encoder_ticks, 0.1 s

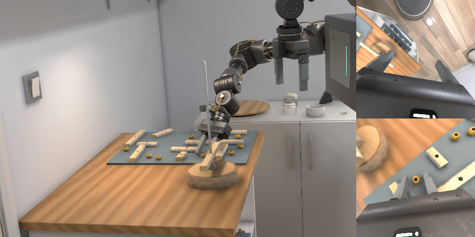R joints 78 38 -105 107 -24 -25 -87, 580 -106 27, 48 52 -71, 73 -68 0, 39. L joints 146 42 -109 139 -71 42 -153, 342 259 322, 0 0 -100, -34 94 -1, 110. Torso joints 742. Base. Camera 639 1719 611, 1 -97 -24, -100 1 -8
2936,2482,856,3267,1773,1758,1063,39,3715,2530,808,3631,1238,2523,307,110,742,0,0,2048

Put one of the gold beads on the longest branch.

2936,2482,856,3267,1773,1759,1062,0,3715,2530,808,3632,1238,2524,307,110,742,0,0,2048
